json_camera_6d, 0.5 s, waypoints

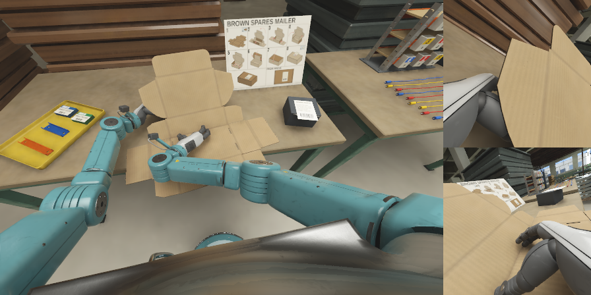R -124 -65 615, -23 -41 88, 95 -29 11, 89, tips 14 -4 124, 22 97 125, 4 103 125. L -236 -174 649, 92 -12 37, 34 73 -60, 96, tips 15 12 123, 21 -105 125, 4 -107 125. Base. Head -10 56. Camera 1310, 0 -56 -83
{"right": {"position": [-0.124, -0.065, 0.615], "rotation": [-0.215, -0.862, -0.460, 0.949, -0.295, 0.108], "gripper": 0.089, "thumb": [0.014, -0.004, 0.124], "index": [0.022, 0.097, 0.125], "middle": [0.004, 0.103, 0.125]}, "left": {"position": [-0.236, -0.174, 0.649], "rotation": [0.199, -0.676, -0.709, 0.337, 0.727, -0.599], "gripper": 0.096, "thumb": [0.015, 0.012, 0.123], "index": [0.021, -0.105, 0.125], "middle": [0.004, -0.107, 0.125]}, "base": [0.000, 0.000, 0.000], "head": [-0.183, 0.974]}

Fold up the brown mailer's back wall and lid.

{"right": {"position": [-0.119, -0.067, 0.628], "rotation": [-0.186, -0.951, -0.248, 0.980, -0.199, 0.030], "gripper": 0.077, "thumb": [0.006, -0.001, 0.124], "index": [0.022, 0.097, 0.125], "middle": [-0.001, 0.100, 0.125]}, "left": {"position": [-0.236, -0.175, 0.651], "rotation": [0.198, -0.679, -0.707, 0.336, 0.724, -0.602], "gripper": 0.096, "thumb": [0.015, 0.012, 0.123], "index": [0.021, -0.106, 0.124], "middle": [0.004, -0.107, 0.126]}, "base": [0.000, 0.000, 0.000], "head": [-0.183, 0.974]}
